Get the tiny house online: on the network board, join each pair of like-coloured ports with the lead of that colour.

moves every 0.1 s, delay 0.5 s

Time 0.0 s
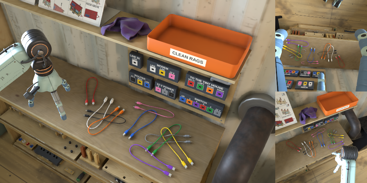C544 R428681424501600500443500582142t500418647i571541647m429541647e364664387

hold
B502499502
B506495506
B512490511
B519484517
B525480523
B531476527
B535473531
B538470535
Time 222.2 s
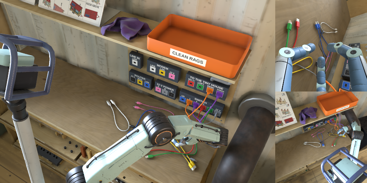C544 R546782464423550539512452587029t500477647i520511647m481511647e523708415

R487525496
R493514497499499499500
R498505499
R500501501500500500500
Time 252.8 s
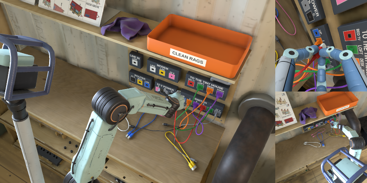C544 R558757505534557575589454495005t500485646i503502641m489508646e481673412

R504498507
Rt500510495m511487491
hold
hold
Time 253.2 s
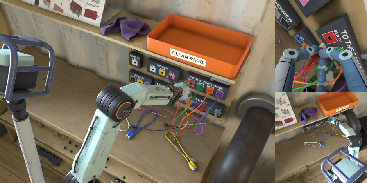C544 R568750517544553572588460476004t500486645i502501640m489508646e484676418

R501499503498499500500
R502498506497499500500
R502498506496500500500t500511495i498498498m511486491
R502498505496501499500
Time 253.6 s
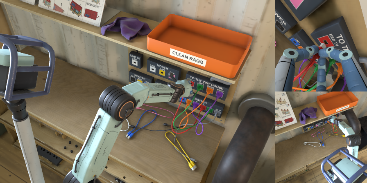C544 R570750519544553572588460475004t500486645i502501640m489508646e486678421

R502499503
R502501502
R502502501
R502502501
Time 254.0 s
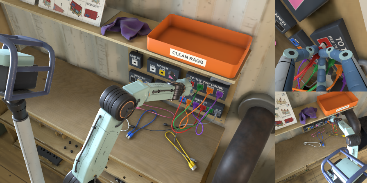C544 R570749521544555571589459477004t500486645i502501640m489508646e486679421

R503502502
R503502502i499500500m511486491
R503502503
R503502504
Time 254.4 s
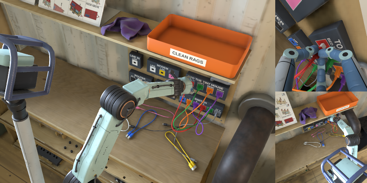C544 R571749522545557569588458478004t500485646i502501639m488507646e487680423

hold
R503501505
hold
R503501505
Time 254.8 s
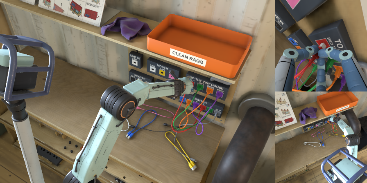C544 R572749522545557569588458478004t500485646i502500639m488507646e487680423

hold
hold
R502501502i500499500m513486490
R500500500500500500500t500512494m513485490
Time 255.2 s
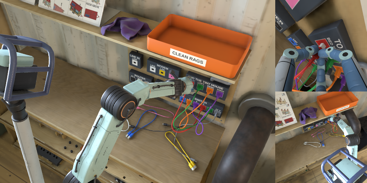C544 R572749522544557569588458478004t500485646i502501639m488507646e487680423

R500501499499500500500i499499500
R501501499498500500500
R501501500t500510495i501501501m510487492
R501500501t500509496i504502503m508488494
